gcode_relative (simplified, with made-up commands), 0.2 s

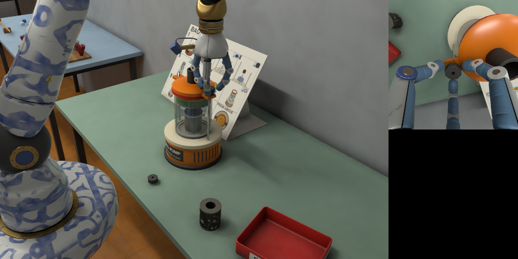R 531 101 254, 0 0 -100, 65 76 0, 35, tips 0 -26 147, 22 13 147, -22 13 146. Base. Camera 85 -644 665, 40 75 -53, 88 -47 0

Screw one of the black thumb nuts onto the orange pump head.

G91 G1 X0.0 Y0.1 Z-0.1 A0.3 B0.0 C25.7 S35.9
